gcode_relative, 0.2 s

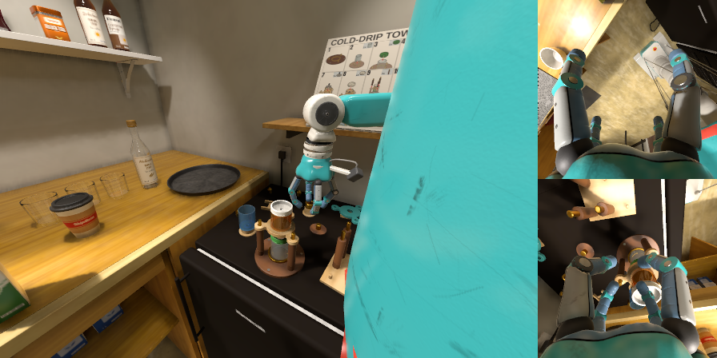R 236 -453 201, 0 0 -100, 86 52 0, 43, tips 0 -28 123, 27 0 122, 0 28 122, -28 0 122. L 477 103 428, 0 0 -100, 0 -100 0, 126, tips 0 73 123, 73 0 123, 0 -73 123, -73 0 123. Base. Head -58 25. Camera 125 -78 444, 48 -77 -42, -85 -53 0

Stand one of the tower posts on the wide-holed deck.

T1 G91 G1 X-35.1 Y-10.7 Z-15.3 A0.0 B0.0 C0.0 S37.8
